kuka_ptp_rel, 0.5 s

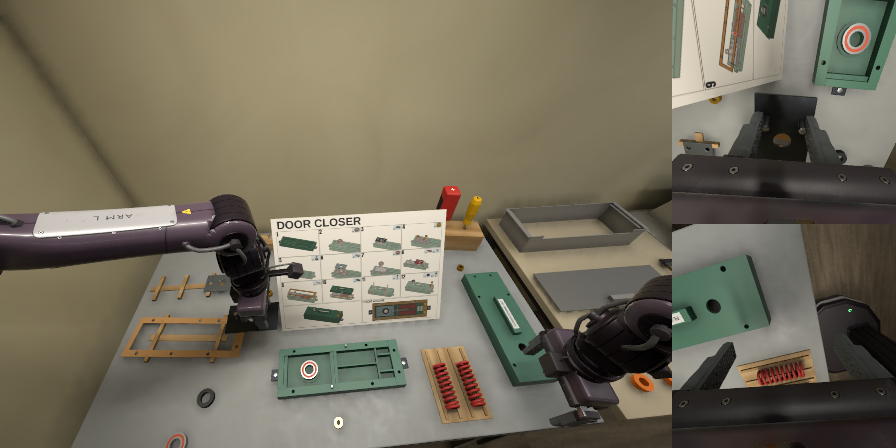R joints 7 117 -47 131 -43 -2 37, 254 -420 113, 0 0 -100, -98 18 0, 110. L joints 95 34 -111 105 -72 -1 70, 441 131 122, 0 1 -100, -100 0 0, 45. Torso joints 831. Base. Head -5 44. Camera 136 -8 695, 71 -6 -70, -8 -100 0

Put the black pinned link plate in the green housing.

R: PTP_REL {A1 -0.01, A2 -0.03, A3 0.08, A4 0.05, A5 -0.08, A6 -0.05, A7 0.07}
L: PTP_REL {A1 -4.93, A2 -14.18, A3 1.41, A4 4.15, A5 -0.25, A6 -5.55, A7 18.19}
L: GRIP(35.5)
